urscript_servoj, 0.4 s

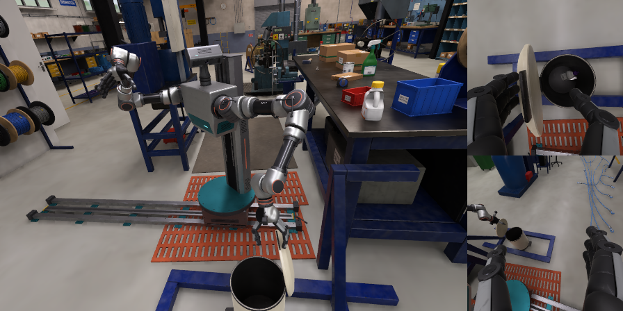R joints 87 25 -35 122 87 -89 122, 506 -18 1115, 35 75 -56, 89 -45 -4, 126, tips 0 -75 145, 23 74 147, 0 74 147, -23 74 147. L joints 47 111 -88 100 -112 37 -42, 266 746 587, 18 38 -90, 64 -75 -19, 84, tips 0 51 145, 23 -50 146, 0 -50 147, -23 -51 146. Torso joints 446. Base. Camera 702 1188 1327, -49 -73 -49, -80 59 -8
servoj([1.5169, 0.4284, -0.6024, 2.1256, 1.5242, -1.5605, 2.1353]) # right
rq_move(0) # right
set_thumb([0.000, -0.075, 0.145]) # right
set_index([0.023, 0.074, 0.147]) # right
set_middle([0.000, 0.074, 0.147]) # right
set_ring([-0.023, 0.074, 0.147]) # right
servoj([0.8119, 1.9398, -1.5427, 1.7429, -1.9570, 0.6402, -0.7388]) # left
rq_move(86) # left
set_thumb([0.000, 0.051, 0.145]) # left
set_index([0.023, -0.050, 0.146]) # left
set_middle([0.000, -0.050, 0.147]) # left
set_ring([-0.023, -0.051, 0.146]) # left
set_torso([0.446])
set_base([0.000, 0.000, 0.0000])

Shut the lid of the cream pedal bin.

servoj([0.8019, 1.6783, -1.4461, 1.7420, -2.2346, 0.9219, -0.6878]) # left
rq_move(85) # left
set_ring([-0.023, -0.049, 0.146]) # left
set_base([0.000, 0.000, 0.0002])
